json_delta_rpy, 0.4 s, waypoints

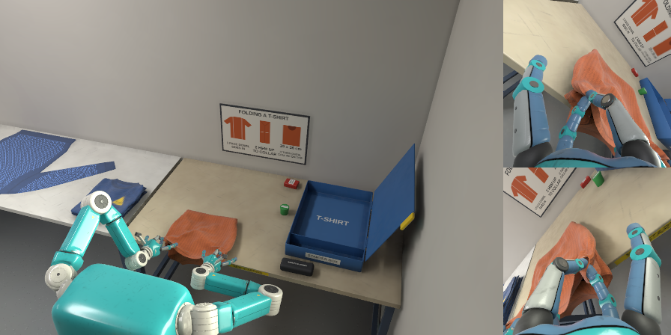R 495 -156 76, 94 -3 -35, -35 0 -94, 0, tips 0 -8 121, 75 0 122, 0 2 118, -75 0 122. L 502 136 78, 93 -2 -36, 36 -1 93, 0, tips 0 7 125, 75 0 122, 0 -2 121, -75 0 122. Base. Camera -670 -671 1456, 78 24 -58, 29 -96 -1

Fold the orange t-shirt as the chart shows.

{"right": {"position": {"x": -15.2, "y": 1.3, "z": -35.0}, "rotation": {"roll": 0.0, "pitch": -2.2, "yaw": 0.0}, "thumb": {"thumb_x": 0.0, "thumb_y": 10.3, "thumb_z": -7.0}, "index": {"index_x": 0.1, "index_y": 0.0, "index_z": -0.1}, "middle": {"middle_x": 0.0, "middle_y": -10.1, "middle_z": -6.5}, "ring": {"ring_x": -0.3, "ring_y": 0.0, "ring_z": -0.1}}, "left": {"position": {"x": -14.8, "y": 0.2, "z": -34.9}, "rotation": {"roll": -0.1, "pitch": -2.3, "yaw": -0.1}, "thumb": {"thumb_x": 0.0, "thumb_y": -32.4, "thumb_z": -27.1}, "index": {"index_x": -0.2, "index_y": 0.0, "index_z": 0.1}, "middle": {"middle_x": 0.0, "middle_y": 32.2, "middle_z": -32.3}, "ring": {"ring_x": -0.8, "ring_y": 0.0, "ring_z": 0.0}}, "base": {"forward": -0.2, "left": 0.0, "turn_left": 0.0}}
